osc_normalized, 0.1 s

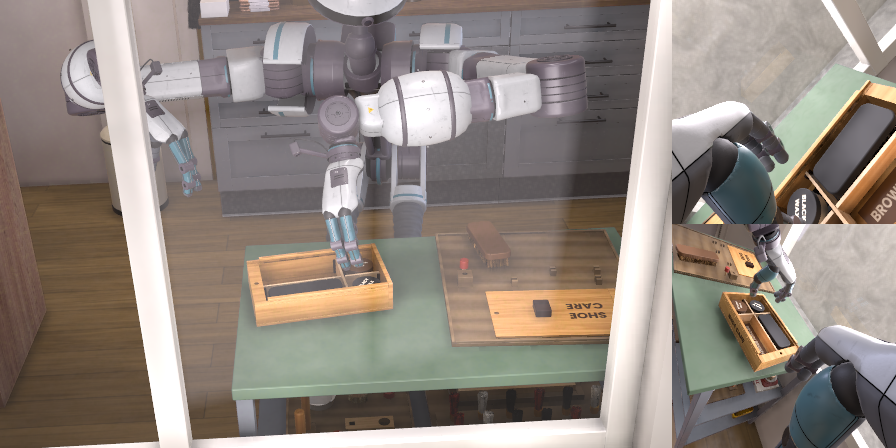R 661 -330 206, 0 1 -100, 58 82 0, 119, tips 21 -14 152, 30 130 154, 6 130 155. L 771 53 113, 5 22 -97, -100 -7 -7, 69, tips 22 -14 153, 30 -102 155, 5 -103 154. Camera 2318 293 1002, -87 -15 -47, -15 99 -4

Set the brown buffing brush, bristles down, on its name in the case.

[0.000, 0.000, 0.000, 0.000, 0.000, 0.000, -1.00, 0.000, 0.000, 0.000, 0.000, 0.000, 0.000, 0.000, 0.000, 0.000, -0.050, 0.090, 0.003, -0.010, 0.010, -0.110, -0.17, 0.000, 0.000, 0.000, 0.000, 0.000, 0.000, 0.000, 0.000, 0.000]
